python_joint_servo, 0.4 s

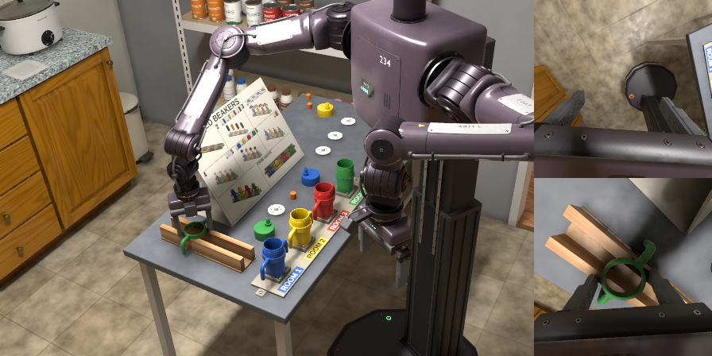R joints 84 33 -126 67 -51 9 -125, 542 -284 60, 0 0 -100, -96 28 0, 76. L joints 143 75 -142 133 -82 9 142, 341 311 299, 0 0 -100, 0 -100 0, 110. Torso joints 895. Base. Camera 915 1060 1183, -34 -74 -58, -88 46 -8
right.servo_j([1.466, 0.582, -2.199, 1.175, -0.897, 0.163, -2.175])
right.gripper.move(0.076)
left.servo_j([2.500, 1.317, -2.471, 2.320, -1.440, 0.155, 2.486])
left.gripper.move(0.110)
torso.move(0.895)
base.move(0.000, 0.000, 0.000)

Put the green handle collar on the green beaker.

right.gripper.move(0.056)
